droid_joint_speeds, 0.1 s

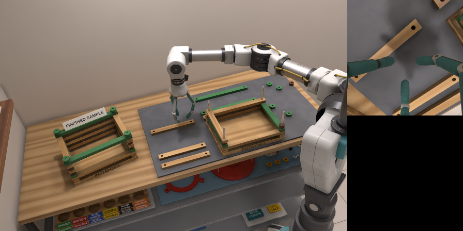R joints 93 13 -84 54 -94 93 53, 676 1 107, 1 2 -100, -98 22 -1, 42, tips 0 -27 200, 24 14 200, -24 14 199. Torso joints 312. Base. Camera -151 800 1144, 55 -50 -66, -74 -67 -11

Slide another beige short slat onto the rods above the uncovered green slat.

[-0.10, -0.37, -0.01, -0.77, -0.06, -0.16, 0.34, 0.76, 0.000, 0.000, 0.000, 0.000, 0.000, 0.000, 0.000, 0.000, 0.000, 0.000, 0.000, 0.000, 0.00]
